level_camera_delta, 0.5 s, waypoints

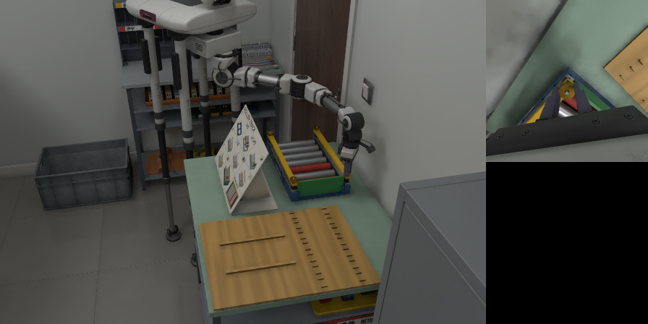R 401 1063 1575, 0 100 0, -42 0 -91, 27. Base. Camera 1169, -1 54 84, 100 2 0

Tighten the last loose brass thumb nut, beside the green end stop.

R500497500500499500515 B500500500
